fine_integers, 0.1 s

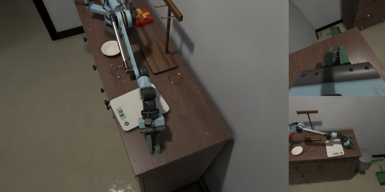R 572 462 18, 61 38 -69, 53 -85 0, 20. Camera 855 573 853, -49 -25 -84, -41 91 -3
57236,46194,1841,-26070,-7412,-11067,1999

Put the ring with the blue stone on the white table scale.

57156,46136,2942,-26082,-7414,-11050,1766
